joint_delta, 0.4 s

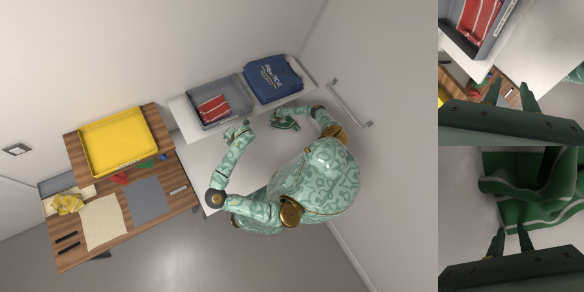R joints 34 52 -75 56 92 -54 84, 345 -487 753, -3 -1 -100, -91 -41 3, 27. L joints 101 32 -78 112 120 -113 26, 450 86 1272, 37 -10 -92, -93 0 -37, 39. Torso joints 468. Base. Camera 248 556 2344, 19 -35 -92, -79 -61 7

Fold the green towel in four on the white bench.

R496499500495501501499494 L501498500498501500500500 B500500500
